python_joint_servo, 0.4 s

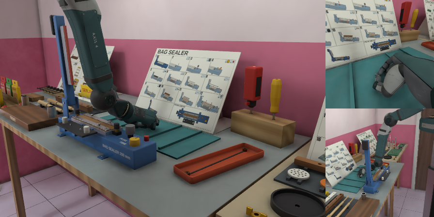R joints 52 105 65 -42 57, 461 -450 805, 66 -3 -75, -7 -100 -2, 0, tips 18 35 106, 19 56 108, 7 44 68. Torso joints 934. Base. Camera -499 -459 1138, 96 -5 -26, -6 -100 -1
arm.servo_j([0.903, 1.830, 1.127, -0.732, 0.993])
arm.gripper.move(0.000)
arm.move_thumb(0.018, 0.035, 0.106)
arm.move_index(0.019, 0.056, 0.108)
arm.move_middle(0.007, 0.044, 0.068)
torso.move(0.934)
base.move(0.000, 0.000, 0.000)

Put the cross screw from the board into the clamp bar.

arm.gripper.move(0.005)
arm.move_thumb(0.018, 0.033, 0.106)
arm.move_index(0.018, 0.061, 0.108)
arm.move_middle(0.007, 0.044, 0.070)
